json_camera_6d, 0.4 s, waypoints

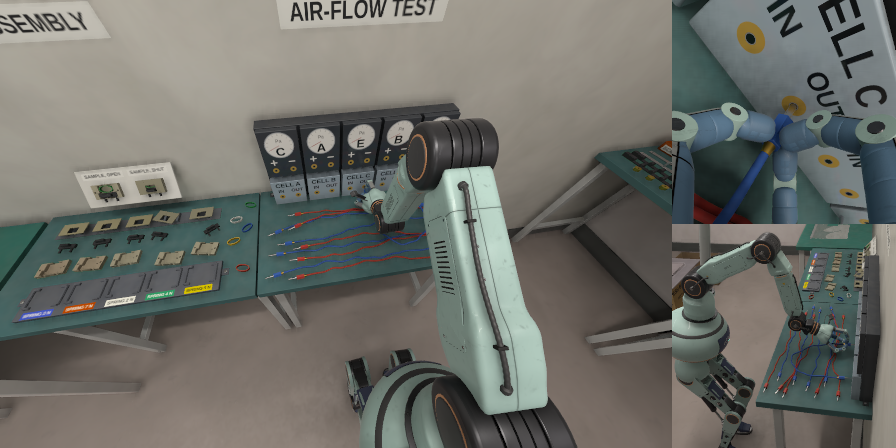R 122 -131 896, -16 -49 86, 82 -55 -16, 8, tips 0 -16 133, 5 3 129, -12 8 132. Base. Head -10 54. Camera 693, 0 -59 -81
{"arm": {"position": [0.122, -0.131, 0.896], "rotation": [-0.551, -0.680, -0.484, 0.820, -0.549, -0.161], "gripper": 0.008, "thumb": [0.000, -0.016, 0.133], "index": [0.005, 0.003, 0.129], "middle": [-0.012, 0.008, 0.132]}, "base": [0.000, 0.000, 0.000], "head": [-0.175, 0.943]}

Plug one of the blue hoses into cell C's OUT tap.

{"arm": {"position": [0.122, -0.130, 0.897], "rotation": [-0.551, -0.672, -0.495, 0.820, -0.546, -0.172], "gripper": 0.000, "thumb": [0.000, -0.009, 0.129], "index": [0.005, 0.002, 0.128], "middle": [-0.003, 0.000, 0.126]}, "base": [-0.001, 0.000, 0.000], "head": [-0.177, 0.940]}
